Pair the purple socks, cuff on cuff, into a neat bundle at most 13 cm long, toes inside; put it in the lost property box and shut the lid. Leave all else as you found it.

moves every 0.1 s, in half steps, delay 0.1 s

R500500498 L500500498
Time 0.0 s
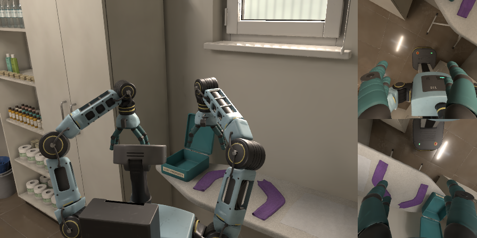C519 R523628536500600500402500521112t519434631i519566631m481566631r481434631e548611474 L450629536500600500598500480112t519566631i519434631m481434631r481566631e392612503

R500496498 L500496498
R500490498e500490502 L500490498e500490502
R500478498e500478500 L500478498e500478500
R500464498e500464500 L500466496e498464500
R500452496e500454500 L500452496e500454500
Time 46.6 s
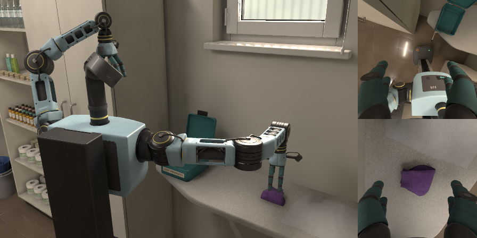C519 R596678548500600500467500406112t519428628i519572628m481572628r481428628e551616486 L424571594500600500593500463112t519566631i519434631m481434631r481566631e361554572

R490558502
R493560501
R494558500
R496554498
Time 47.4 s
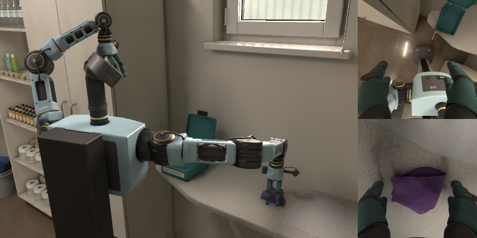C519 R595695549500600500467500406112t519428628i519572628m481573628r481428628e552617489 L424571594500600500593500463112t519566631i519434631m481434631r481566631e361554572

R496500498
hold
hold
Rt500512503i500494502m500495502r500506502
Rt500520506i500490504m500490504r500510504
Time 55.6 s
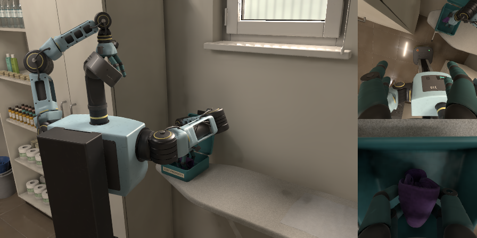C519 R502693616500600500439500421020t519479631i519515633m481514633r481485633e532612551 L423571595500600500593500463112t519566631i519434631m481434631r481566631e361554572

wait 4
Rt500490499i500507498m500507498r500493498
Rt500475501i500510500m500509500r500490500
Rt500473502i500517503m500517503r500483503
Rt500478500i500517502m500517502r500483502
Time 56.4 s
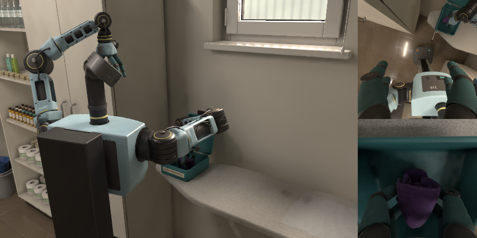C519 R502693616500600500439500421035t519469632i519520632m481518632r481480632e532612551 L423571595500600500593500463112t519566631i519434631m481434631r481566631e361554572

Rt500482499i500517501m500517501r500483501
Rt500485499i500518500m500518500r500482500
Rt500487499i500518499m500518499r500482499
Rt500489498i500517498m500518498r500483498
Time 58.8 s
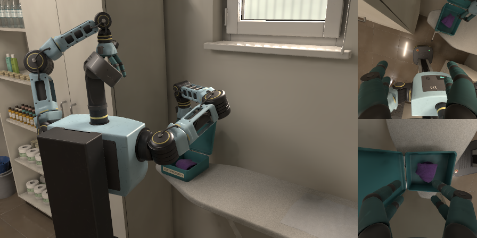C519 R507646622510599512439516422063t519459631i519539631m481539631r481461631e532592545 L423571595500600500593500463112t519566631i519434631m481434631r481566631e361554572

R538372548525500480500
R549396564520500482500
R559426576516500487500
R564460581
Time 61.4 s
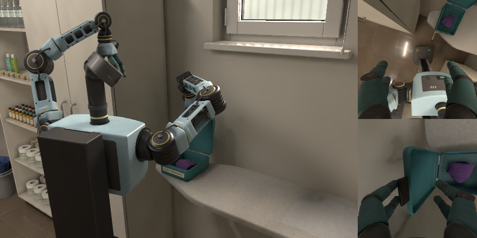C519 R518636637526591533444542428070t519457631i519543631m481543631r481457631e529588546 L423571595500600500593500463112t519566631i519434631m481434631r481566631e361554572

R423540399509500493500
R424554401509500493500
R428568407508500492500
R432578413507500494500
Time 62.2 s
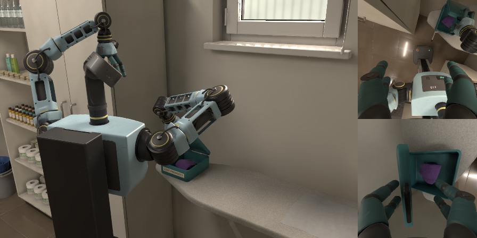C519 R496655608533585542448553433070t519457631i519543631m481543631r481457631e535587538 L423571595500600500593500463112t519566631i519434631m481434631r481566631e361554572

R475580466
R482574475
R488566482
R491560485
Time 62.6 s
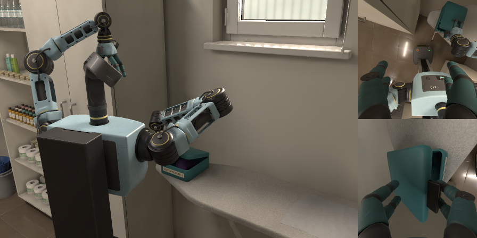C519 R492668603533585542448553433070t519457631i519543631m481543631r481457631e534591543 L423571595500600500593500463112t519566631i519434631m481434631r481566631e361554572

R493554491
R494550493e492520520
R496546494
R498540495
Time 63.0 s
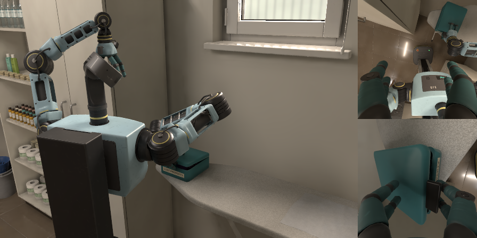C519 R491677601533585542448553433070t519457631i519543631m481543631r481457631e533596546 L423571595500600500593500463112t519566631i519434631m481434631r481566631e361554572

R498528495
R499514497
hold
Rr500501500
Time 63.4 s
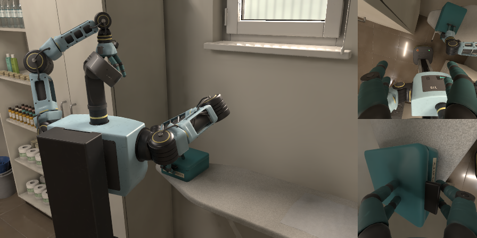C519 R490683601533585542448553433071t519456631i519543631m481543631r481456631e532598548 L423571595500600500593500463112t519566631i519434631m481434631r481566631e361554572

Rt500501500
hold
R495498491t500488500i500513500m500513500r500487500
R486494481t499477499i500520500m500520500r500477499
R479480472497500503500t499478498r500476499
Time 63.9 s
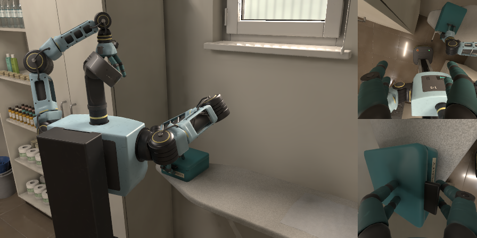C519 R490683600533585542448553433076t519453631i519545631m481545631r481454631e532598548 L423571595500600500593500463112t519566631i519434631m481434631r481566631e361554572

R473458465493500506500t500491499r500489499
R476430469485500511500t500501500r500499500
R482404475478500517500
R487384484471500523500r500502501e522454446
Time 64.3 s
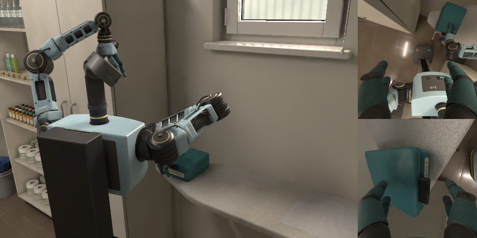C519 R487678596531587539446550432111t518435631i519563631m481563631r481434631e532596547 L423571595500600500593500463112t519566631i519434631m481434631r481566631e361554572

R492374488468500526500r500501500
R493380491469500524500r500501500
R492398492474498522500
R493428495480498516500
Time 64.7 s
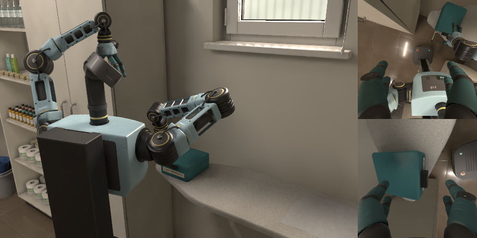C519 R485660593520595524441531425110t518437631i519563631m481563631r481437631e536589538 L423571595500600500593500463112t519566631i519434631m481434631r481566631e361554572

R495458496
hold
hold
hold
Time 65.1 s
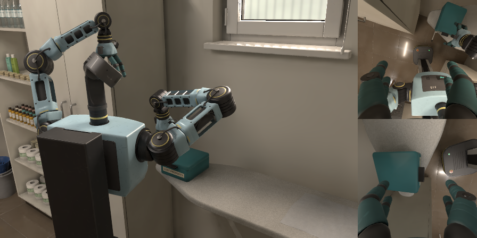C519 R484651593513598517440521423110t518437631i519563631m481563631r481437631e536588536 L423571595500600500593500463112t519566631i519434631m481434631r481566631e361554572

hold
hold
hold
hold
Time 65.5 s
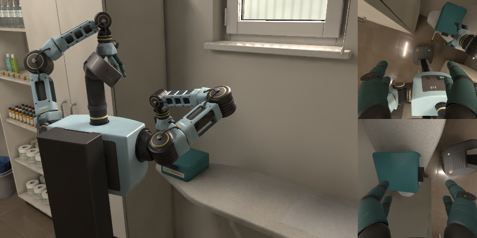C519 R484650593513598516440521423110t518437631i519563631m481563631r481437631e536588536 L423571595500600500593500463112t519566631i519434631m481434631r481566631e361554572

hold
hold
hold
hold
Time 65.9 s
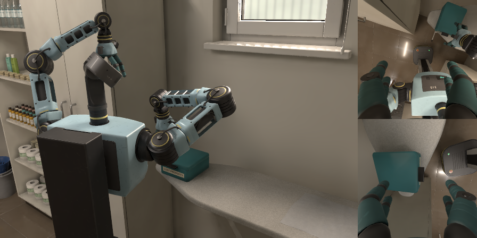C519 R484650593513598516440521423110t518437631i519563631m481563631r481437631e536588536 L423571595500600500593500463112t519566631i519434631m481434631r481566631e361554572

done
